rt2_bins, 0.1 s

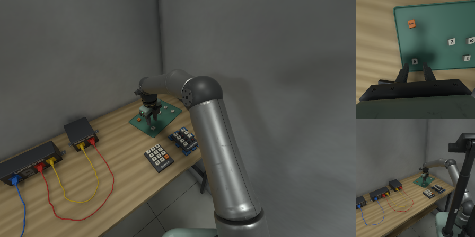R 615 291 65, 3 3 -100, 82 -57 0, 37. Base. Head 0 45. Camera 14 150 683, 71 0 -71, 1 -100 0

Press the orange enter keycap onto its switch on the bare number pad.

0 139 143 126 129 128 134 170 128 128 128 128 128
